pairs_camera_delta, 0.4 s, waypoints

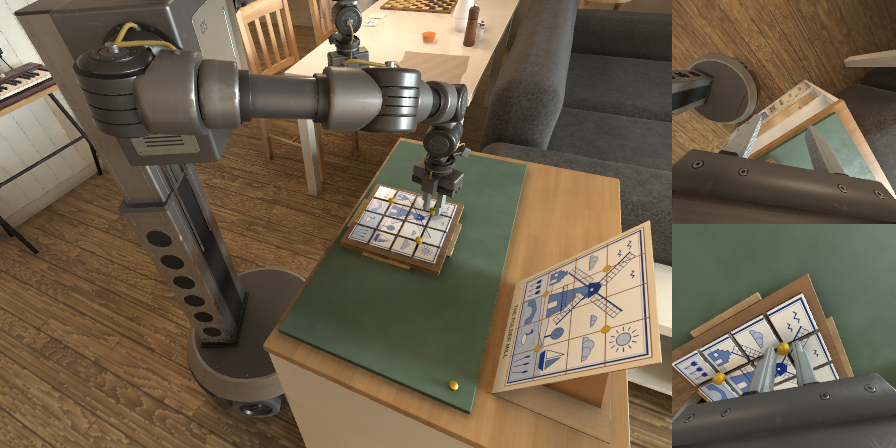R 249 -44 978, 7 71 70, 76 42 -50, 24. L 42 -395 1144, 7 72 70, 97 -22 13, 62. Base. Camera 724, -7 -71 -70

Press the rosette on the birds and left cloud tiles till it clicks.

R: position x=+0 y=-7 z=-7 | L: position x=+0 y=+0 z=+0 | base forward=+0 left=+0 turn_left=+0.0
